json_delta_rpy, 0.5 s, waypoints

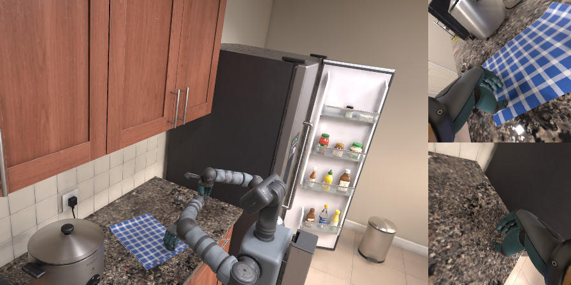R 470 -310 1032, 0 0 -100, 50 -87 0, 31, tips 15 24 124, 21 70 125, 4 70 126, -12 71 122, -27 73 109. L 453 -37 928, 1 2 -100, -32 -95 -2, 32, tips 15 -24 124, 21 -70 125, 4 -70 125, -12 -71 122, -27 -73 109. Camera -118 1004 1886, 37 -86 -35, -89 -43 14

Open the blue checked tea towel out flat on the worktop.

{"right": {"position": {"x": 0.4, "y": -0.4, "z": -0.7}, "rotation": {"roll": -0.1, "pitch": 0.1, "yaw": 0.7}, "thumb": {"thumb_x": 0.8, "thumb_y": -0.4, "thumb_z": -0.1}, "index": {"index_x": 0.0, "index_y": 0.5, "index_z": -0.2}, "middle": {"middle_x": 0.0, "middle_y": -0.1, "middle_z": -0.7}, "ring": {"ring_x": 0.0, "ring_y": 0.5, "ring_z": 0.0}, "little": {"little_x": 0.1, "little_y": -0.2, "little_z": 0.0}}, "left": {"position": {"x": 0.2, "y": -0.2, "z": -1.0}, "grip": 0.17, "thumb": {"thumb_x": 1.1, "thumb_y": -14.5, "thumb_z": -3.2}, "index": {"index_x": 0.0, "index_y": 6.0, "index_z": -1.0}, "middle": {"middle_x": 0.0, "middle_y": 3.0, "middle_z": -1.0}, "ring": {"ring_x": 0.0, "ring_y": 5.0, "ring_z": 0.0}, "little": {"little_x": 0.0, "little_y": 5.0, "little_z": 0.0}}}
